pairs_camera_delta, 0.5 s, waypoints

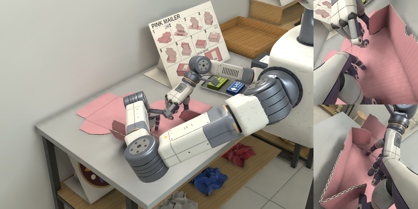R 77 53 1625, -10 88 46, -74 25 -63, 29, tips 15 17 107, 16 77 108, 6 44 75, -10 40 66, -21 39 59. L -16 109 1586, 0 83 55, -35 52 -78, 50, tips 15 -1 124, 15 -88 125, 6 -44 70, -10 -41 62, -22 -40 56. Base. Camera 967, 0 -84 -54

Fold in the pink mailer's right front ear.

R: position x=+4 y=+50 z=-28 rotation rx=+0.0 ry=-2.1 rz=-1.4 grip=-1 thumb thumb_x=+1 thumb_y=+0 thumb_z=-1 index index_x=+1 index_y=+0 index_z=+0 middle middle_x=+0 middle_y=+0 middle_z=-1 ring ring_x=+0 ring_y=+0 ring_z=+0 little little_x=+0 little_y=+0 little_z=+0 | L: position x=-1 y=+17 z=+7 rotation rx=-0.6 ry=+0.1 rz=-0.3 grip=-15 thumb thumb_x=+0 thumb_y=-5 thumb_z=+1 index index_x=+0 index_y=+1 index_z=+0 middle middle_x=+0 middle_y=+0 middle_z=-2 ring ring_x=+0 ring_y=+0 ring_z=-2 little little_x=+0 little_y=-1 little_z=-3 | base forward=+0 left=+0 turn_left=+0.0
